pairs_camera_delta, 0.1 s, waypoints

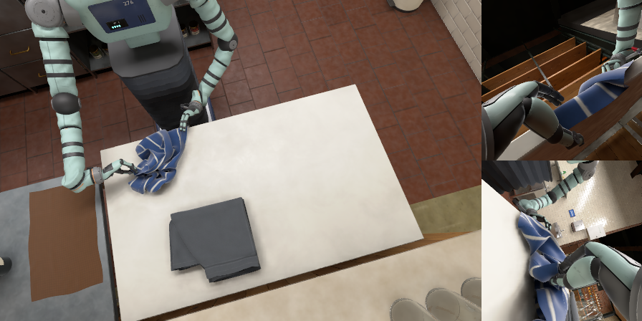R -425 41 1092, 68 27 68, 60 -73 -31, 0, tips 13 31 106, 18 41 105, 4 41 106. L -245 -131 1201, -17 98 -5, 7 6 100, 64, tips 13 -1 104, 18 -78 106, 4 -78 105. Base. Camera 1943, -4 -28 -96

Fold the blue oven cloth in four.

R: position x=+0 y=+0 z=+0 rotation rx=+0.0 ry=+0.2 rz=+0.2 thumb thumb_x=+5 thumb_y=+37 thumb_z=-21 index index_x=-3 index_y=-24 index_z=-14 middle middle_x=+0 middle_y=-12 middle_z=-7 | L: position x=+0 y=+1 z=-4 rotation rx=+0.6 ry=+0.0 rz=+0.3 grip=-5 thumb thumb_x=+0 thumb_y=-4 thumb_z=+0 index index_x=+0 index_y=+2 index_z=+0 middle middle_x=+0 middle_y=+2 middle_z=+0 | base forward=-1 left=+0 turn_left=+0.0
